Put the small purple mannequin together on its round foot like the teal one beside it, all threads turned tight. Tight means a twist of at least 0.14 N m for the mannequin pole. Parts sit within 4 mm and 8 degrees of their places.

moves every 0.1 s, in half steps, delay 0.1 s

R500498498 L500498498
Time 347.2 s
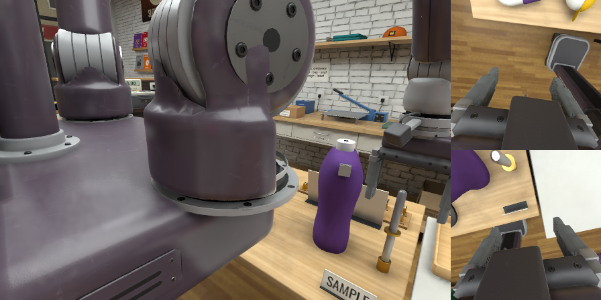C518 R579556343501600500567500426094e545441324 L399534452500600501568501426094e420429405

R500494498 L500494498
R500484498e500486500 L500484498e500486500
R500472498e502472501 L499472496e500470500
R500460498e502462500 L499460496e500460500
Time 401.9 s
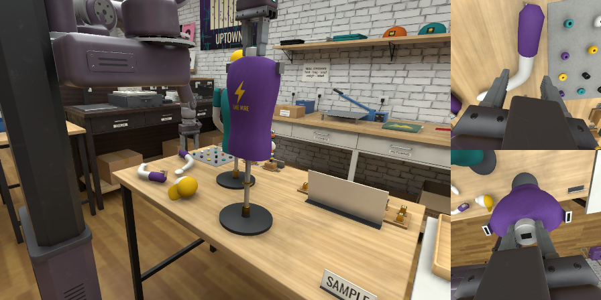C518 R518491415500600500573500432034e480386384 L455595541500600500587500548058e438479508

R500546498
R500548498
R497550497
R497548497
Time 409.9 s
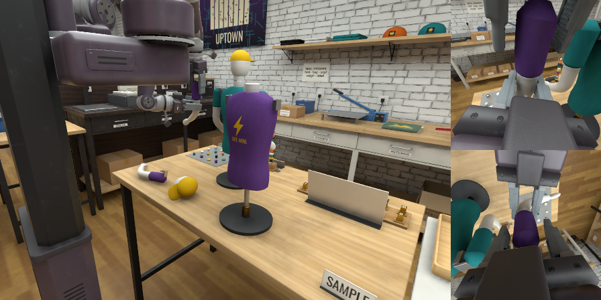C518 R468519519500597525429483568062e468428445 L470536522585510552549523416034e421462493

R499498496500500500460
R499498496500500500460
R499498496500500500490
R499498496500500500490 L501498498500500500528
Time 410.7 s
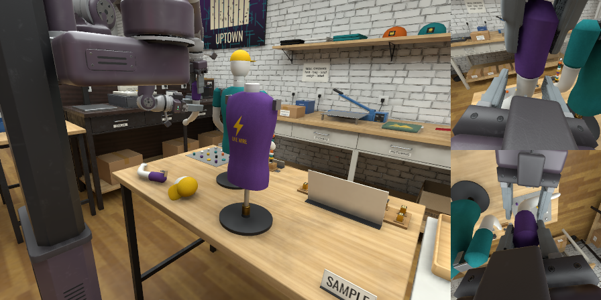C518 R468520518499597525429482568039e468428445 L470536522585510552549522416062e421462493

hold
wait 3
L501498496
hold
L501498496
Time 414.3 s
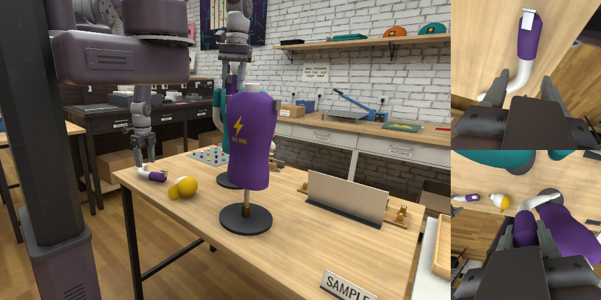C518 R511512446496600502587505450039e491401410 L416596489500600500452500412059e419470501

R606490438501566489500
R601492428502568493500
R593492420503572495500
R582494409501578498500
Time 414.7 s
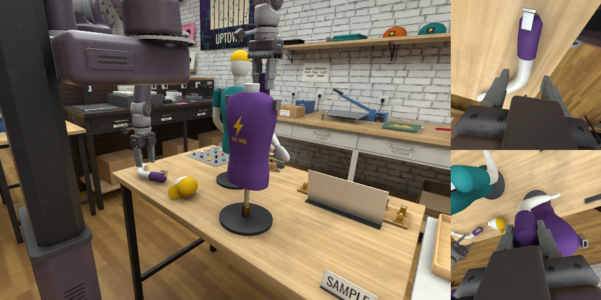C518 R533511432502600505550503414039e499400401 L416596489500600500452500412059e419470501

R569496400498582500500
R552500396499584502500
R537502393497586503500
R522504393495588503500
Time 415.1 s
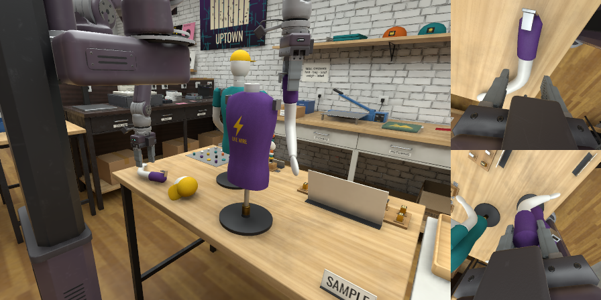C518 R545511410502600504489504401039e505400390 L416596489500600500452500412059e419470501

R508506401495586503500
R485514427497576503500
R467522459497562503500
R462522489496538501500
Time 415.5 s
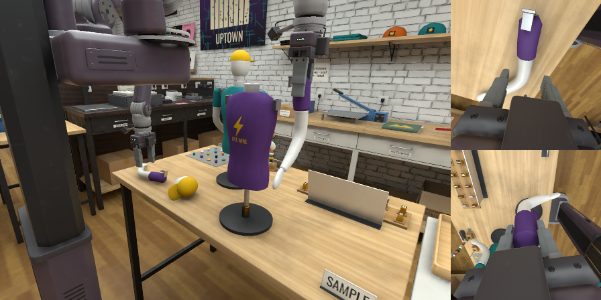C518 R543515394500600501437501423039e506400384 L416595489500600500452500412059e419470501

R468518510498514500500
R480512511
R493506504
hold
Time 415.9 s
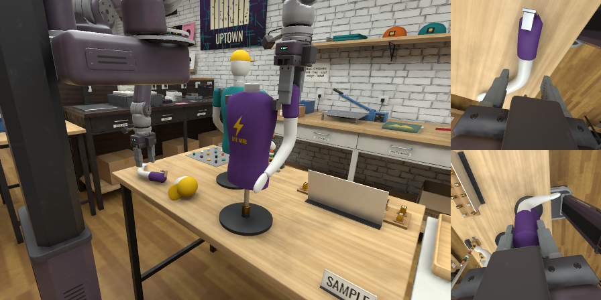C518 R539518396500600500432500427039e506401386 L416596489500600500452500412059e419470501

R499502496
hold
R498498499500502500500
hold
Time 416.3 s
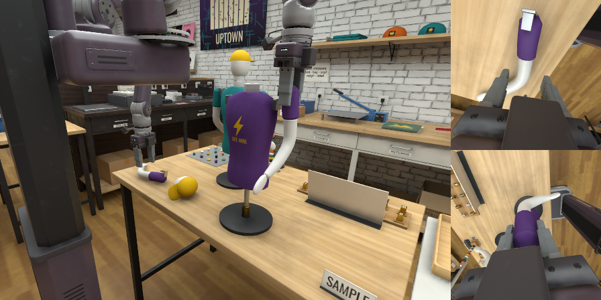C518 R539519396500600500432500427039e506401386 L416595489500600500452500412059e419470501

hold
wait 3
R497498497 L498500499
hold
hold
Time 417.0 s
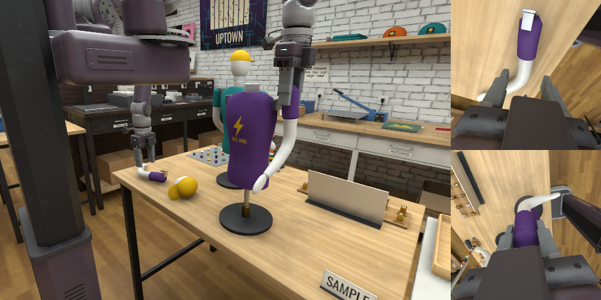C518 R539519396500600500431500427039e506401386 L416596489500600500452500412059e419470501

R498498499
hold
R496500499
R492502502500500498500
R492504502499500496500
R496504499
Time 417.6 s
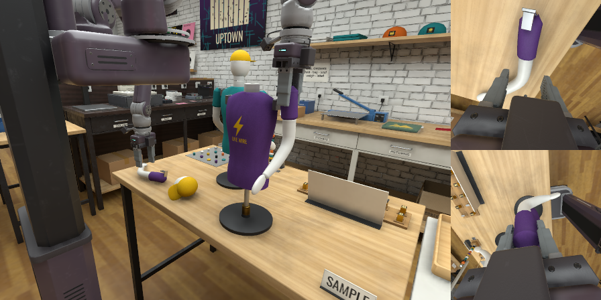C518 R538519396501600500431500427039e506401387 L416596489500600500452500412059e419470501

R498504499
R500506498
R499508496
R497508497
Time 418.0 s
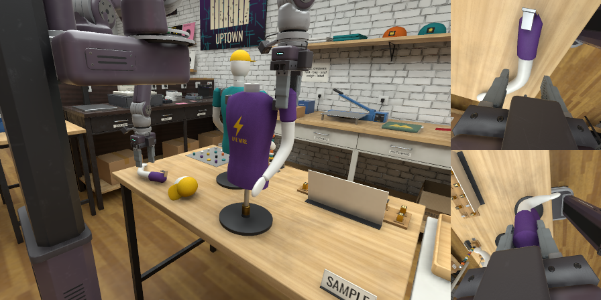C518 R538521397501600500431501427039e507402387 L416596489500600500452500412059e419470501

R498512499
R498516499
R498518499
R500516498
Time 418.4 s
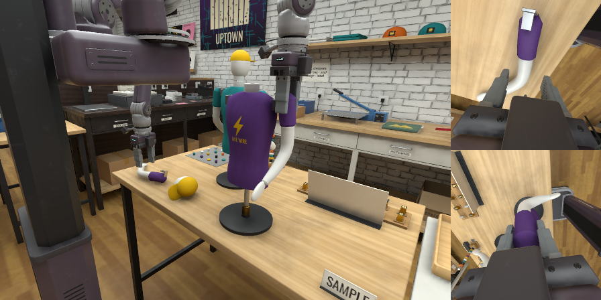C518 R538524396501600500431501427039e510405388 L416596489500600500452500412059e419470501

R500510498
R498504499
hold
hold
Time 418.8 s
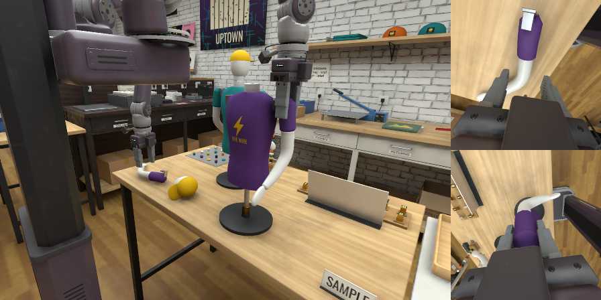C518 R538526397501600500431501427039e511406388 L416596489500600500452500412059e419470501

R497502497500502500521e493506498 L497518503
R497498497 L495538505
R498480499 L495548503
R500458500 L498552500
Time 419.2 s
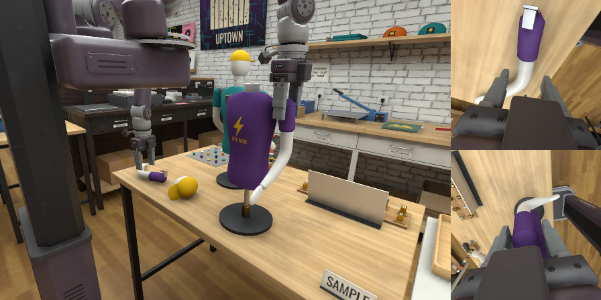C518 R538526396501600500431501428060e508405387 L415601490500600500452500412059e418477501

R498454499 L498548499
R497460497 L498538499
R499476496 L500520498
hold
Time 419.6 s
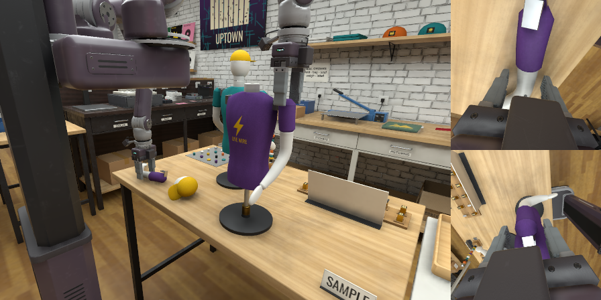C518 R538517396502600500431501428060e503400385 L415611490500600499452500412059e417485500

R500498498 L500498500
L500498500502500500460
L500498498502500500460
L498498499500500500460
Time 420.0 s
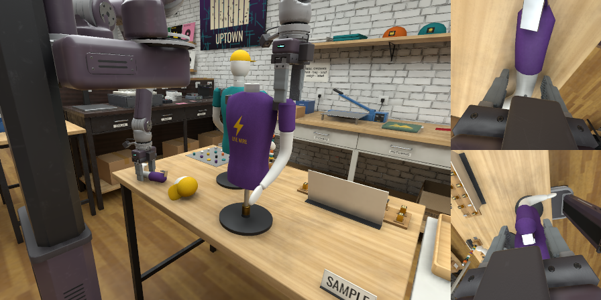C518 R538517396501600500431501428060e503400385 L415611490500600500452500412044e417485500

L498500499500500500467
hold
hold
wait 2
R487480505 L500474498
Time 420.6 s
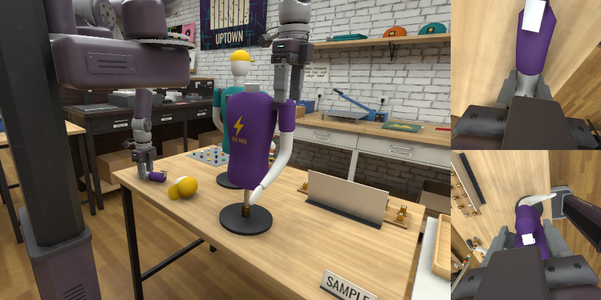C518 R538517396501600500431501428060e503400385 L415611490500600500452500412033e417485500

R471458516500498500500 L502446501502498500500
R451446535500492498500 L513422511509492496500
R434444556501486498500 L526406520518484491500
R425452577503482497500 L543404532527478483500
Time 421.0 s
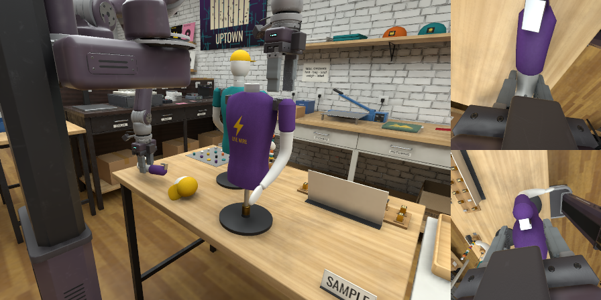C518 R530508402503600500434502425060e490394386 L417598492502600506456506410033e420470500

R423464592503478495500 L559410543528476474500
R423476602505476497500 L571414550527474460500
R424486606507474496503 L575420551524476448500
R424494606508472498500 L574430547519480439500
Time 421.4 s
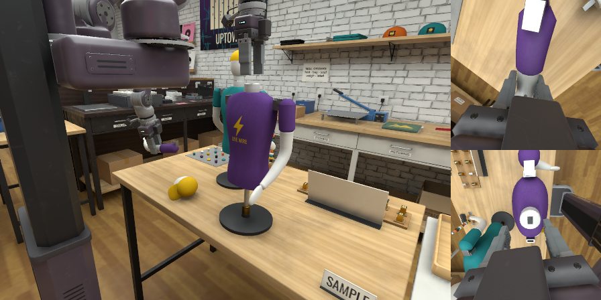C518 R514501423507600503447506415061e479391389 L430579501521594528478532408033e422456497

R423498609508472498500 L571434544514486434500
R424504613510472498500 L566440539511490431500
R426510612510472499500 L561444536509494430500
R428514612510472499500 L557446531506498428500
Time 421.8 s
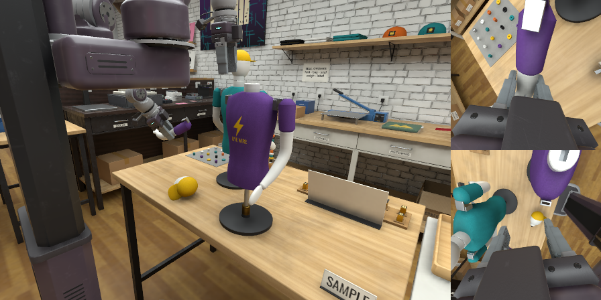C518 R498501447509599509466511407063e476394400 L445566510558571540507545411033e413458500

R428516614510472499500 L553448528504500429500
R428520614511472501500 L548448527504504429500
R430524611511472503500 L545450523504506429500
R431528611511472503500 L540452521503506431500
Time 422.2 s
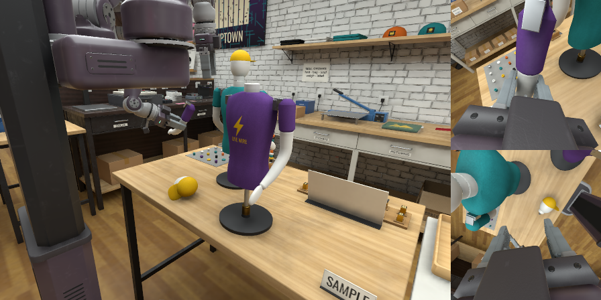C518 R482505472507598516486517402063e472401416 L457555517586532541528538412033e407471502

R433532610511474501500 L537454517504508435500
R437536607509476504500 L531462515503506448500
R440538604509476504500 L523472511503504462500
R447538592509480504500 L511484503503502479500
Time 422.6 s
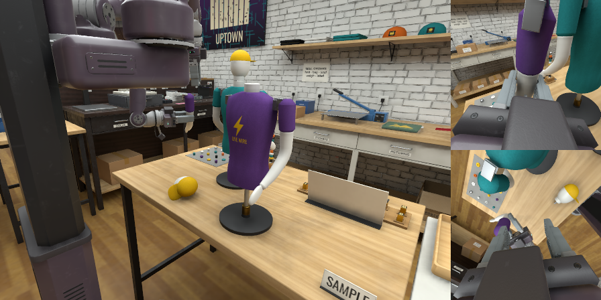C518 R468512497502598522504522403063e467414432 L464547522593492536537526411033e410484502

R455534576507486502500 L503492497
R467528556504492501500
R477522537504496501500
R490510519
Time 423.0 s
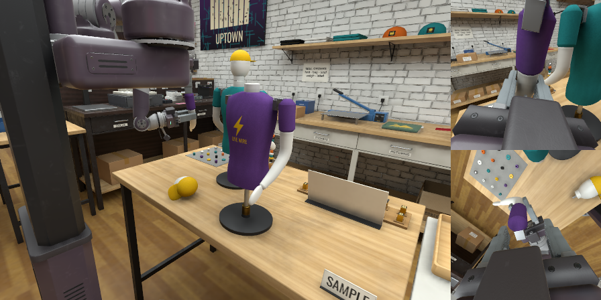C518 R459519512499597525513525404063e463425441 L465545522592487536538524411033e411485502

hold
R500500498
R499500496
hold
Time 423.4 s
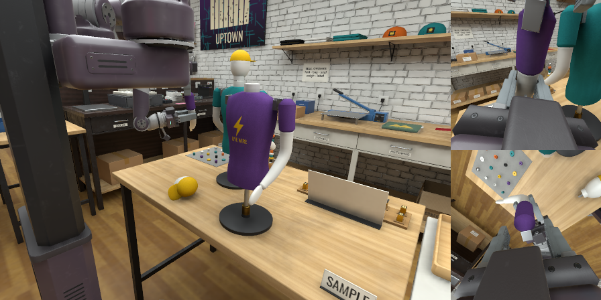C518 R459520514499597526513526404063e463426442 L465545522593486535538524411033e411485502

hold
R501498496
hold
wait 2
R505508503500498498500
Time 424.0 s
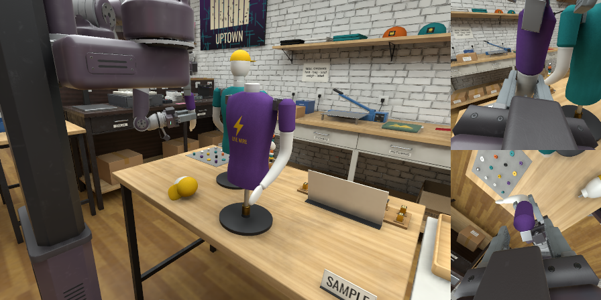C518 R459520514499597526513526404063e463426441 L465545522593486535538524411033e411485502

R509520510500496498500
R507530511 L500498498
R502536510
R501534506501500498500
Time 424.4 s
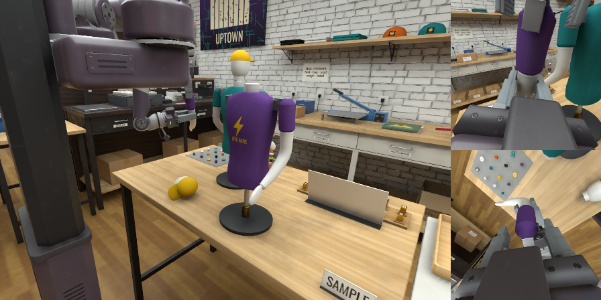C518 R460526516499597525515525404063e464432445 L465546522593487535538524411033e411485502

R500524502
R500512498
hold
hold
